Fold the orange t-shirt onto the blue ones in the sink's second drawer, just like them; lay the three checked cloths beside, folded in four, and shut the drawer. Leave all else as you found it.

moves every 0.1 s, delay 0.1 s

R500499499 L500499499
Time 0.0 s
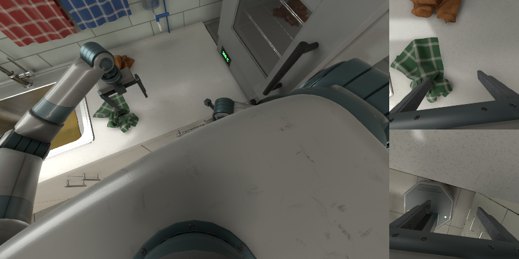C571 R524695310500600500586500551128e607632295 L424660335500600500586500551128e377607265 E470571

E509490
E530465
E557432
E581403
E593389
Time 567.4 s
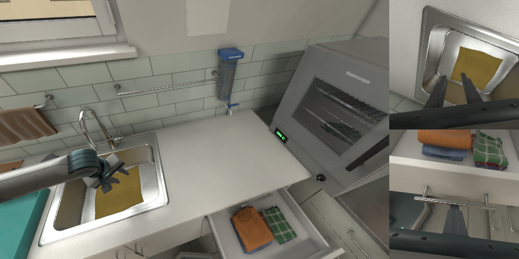C545 R612762242483582554595500530000e639623206 L414665332500595532432524430039e342593266 E503545

R489498536
R489498536501500500500
R489498536
R489498535
R489498535
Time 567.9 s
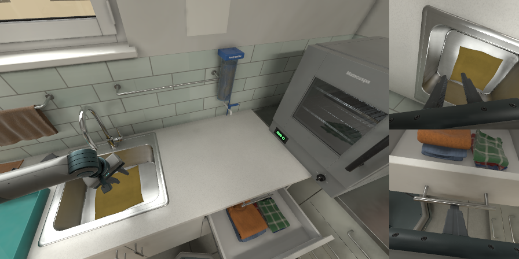C545 R608762255483582554595500530000e639624209 L414665332500595532432524430039e342593266 E503545

R489498535
R489498536
R489497535
R489497536e497506515
R489497536
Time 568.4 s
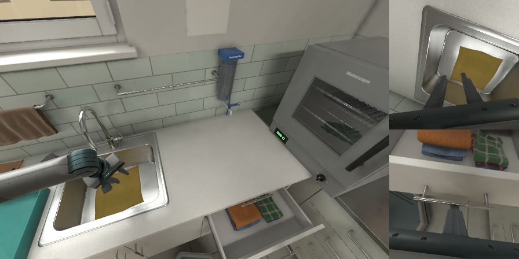C545 R604762268483582554595500530000e637626212 L414665332500595532432524430039e342593266 E503545

R489497535
R489497535
R489497535
R489497535
R489497536
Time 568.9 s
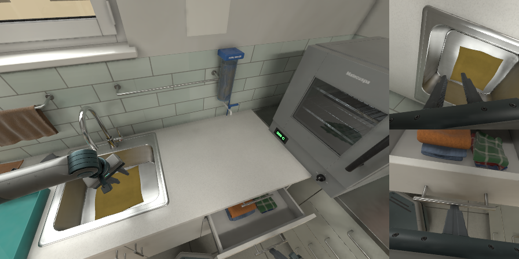C545 R600762279483582554595500530000e636629219 L414666332500595532432524430039e342593266 E503545

R489497536
R489497536
R489497536
R489497535
R489497535
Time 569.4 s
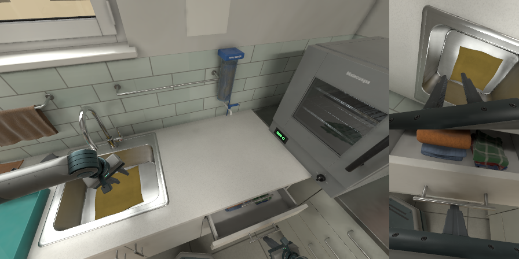C545 R595762292483582554595500530000e634632227 L414666332500595532432524430039e342593265 E503545

R489497535e496503530
R489497535e496503531
R489497535e495503530
R489497535e493503528
R489497534e493503527
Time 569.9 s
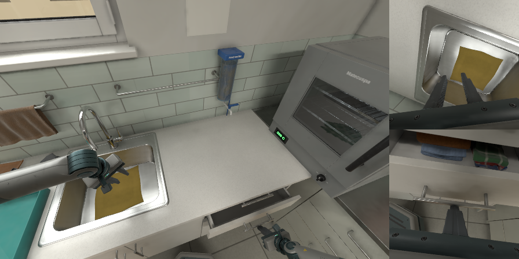C545 R591762306483582554595500530000e633633238 L414665332500595532432524430039e342593265 E503545

R490497530e493503523
R492497525e494502518
R495497516e496501511
Re498501506
R499497504
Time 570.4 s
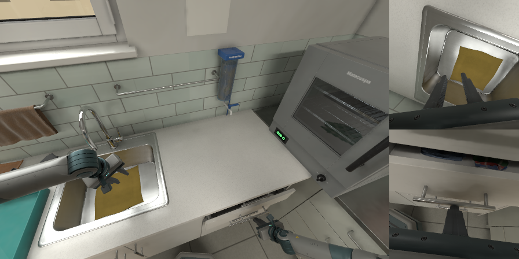C545 R588762316483582554595500530000e630634247 L414665331500595532432524430039e342593265 E503545

hold
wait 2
R500497503
R499497504
R498497506
R498497507
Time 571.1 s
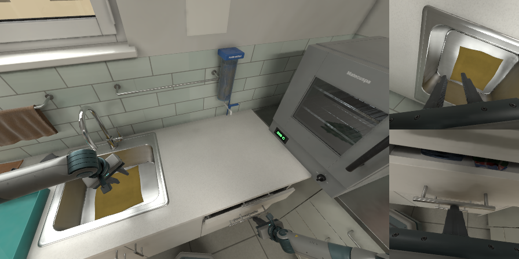C545 R587762317483582554595500530000e630634248 L414665332500595532432524430039e342593265 E503545

R498497508
R498497508
R498497508
R498496508
R498496508
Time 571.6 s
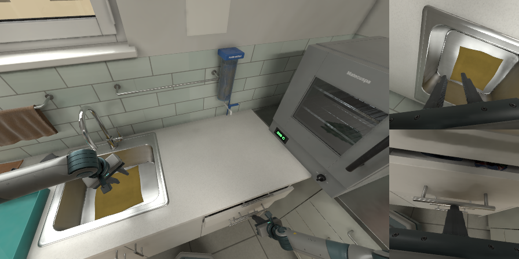C545 R587762319483582554595500530000e629634249 L414665332500595532432524430039e342593265 E503545

R498496508
R498497508
R498497508
R498497508
R498497508
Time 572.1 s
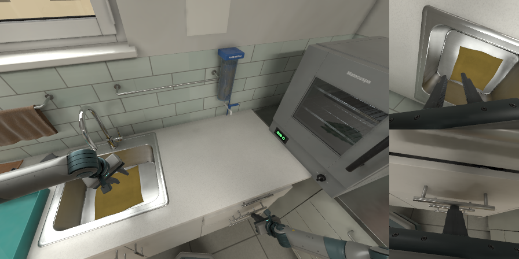C545 R586762321483582554595500530000e628634251 L414665331500595532432524430039e342593265 E503545

R498496508
R498497507
R498498505
R498499504
R498499505
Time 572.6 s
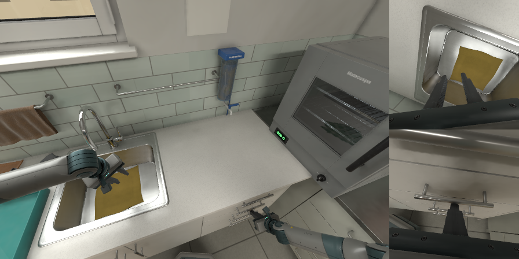C545 R585761324483582555595500530000e628634253 L414665331500595532432524430039e342593265 E503545

R498499506
R498499506
R498499506
R498499507
hold
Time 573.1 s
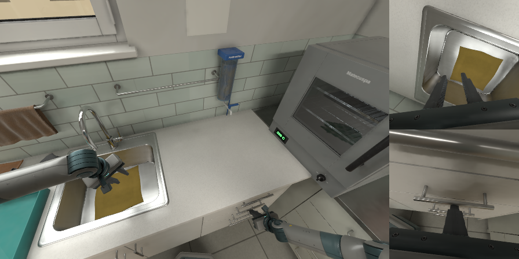C545 R584761326483582554595500530000e627634255 L414665332500595532432524430039e342593265 E503545

hold
R498498506
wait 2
R499497500
R501496494
R504494484502501500500
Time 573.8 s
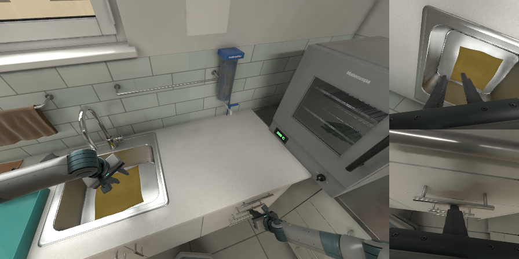C545 R584761326483582554595500530000e627634256 L414665332500595532432524430039e342593265 E503545

R507493472502501500517 L500499499500500500511
R511492462 L500499498
R512490458501500500540 L500498498500500500526
R513486456501500500526e520486469
R514483454500500500530 L500499499500500500517
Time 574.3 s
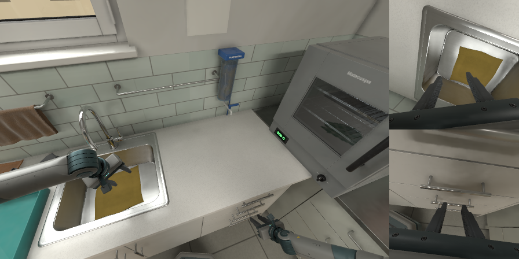C545 R588759314483581556596499529043e632633246 L414665331500595532432524430067e342593265 E503545

R514481453
R514481452500500501527 L500500499500500500517
R514481452
R513481453501500501513 L500499499500500500509
R512483459e515481475
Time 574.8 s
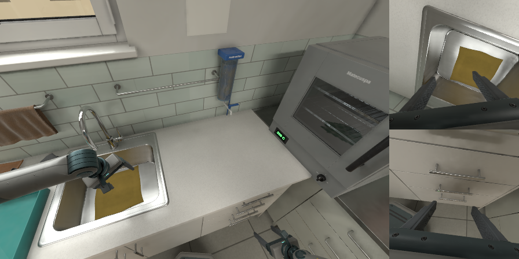C545 R594752296483582555596500529109e640625233 L414665332500595532432524430110e342593265 E503545

R509487467
R506492480
R503496489
hold
hold
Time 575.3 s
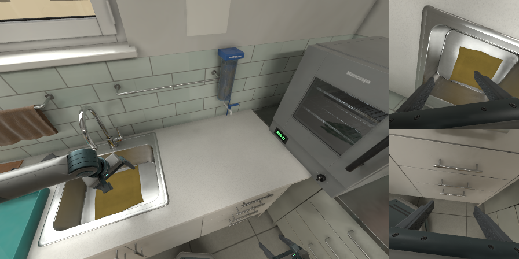C545 R596748286483581556596500529110e644620226 L414665332500595532432524430110e342593266 E503545

R500499499
hold
hold
hold
hold
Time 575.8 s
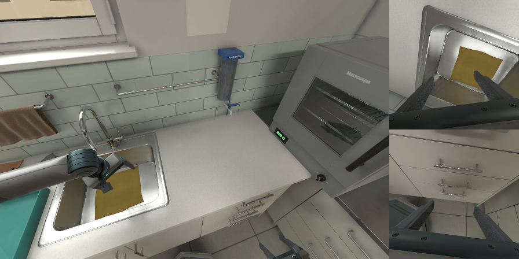C545 R597748286483581556596500529110e645620226 L414665332500595532432524430110e342593265 E503545

L499499499
hold
hold
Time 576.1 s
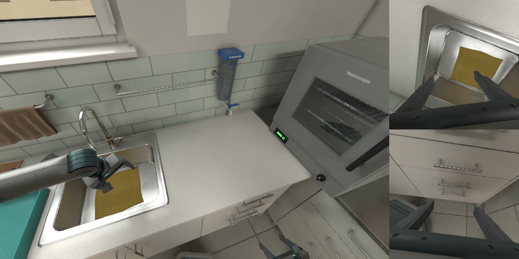C545 R597748286483581556596500529110e645620226 L414665332500595532432524430110e342593265 E503545

hold
hold
hold
hold
hold
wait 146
done
